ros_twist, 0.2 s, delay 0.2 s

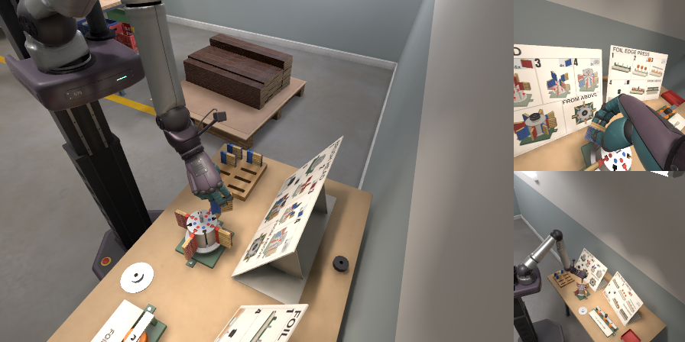R 550 101 1045, 20 31 -93, 87 -49 3, 7, tips 15 36 124, 24 57 125, 5 57 125, -10 43 56, -22 41 51. Base. Camera 925 -215 1625, -46 54 -71, 74 67 3

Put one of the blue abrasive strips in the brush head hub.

twist: {linear: {x: 0.000, y: 0.000, z: 0.000}, angular: {x: 0.00, y: 0.00, z: 0.00}}
gripper: {position: 0.000}
thumb: {thumb_x: 0.000, thumb_y: 0.000, thumb_z: 0.000}
index: {index_x: 0.000, index_y: 0.000, index_z: 0.000}
middle: {middle_x: 0.000, middle_y: 0.000, middle_z: 0.000}
ring: {ring_x: 0.000, ring_y: 0.000, ring_z: 0.000}
little: {little_x: 0.000, little_y: 0.000, little_z: 0.000}
cmd_vel: {linear: {x: 0.000, y: 0.000}, angular: {z: 0.00}}
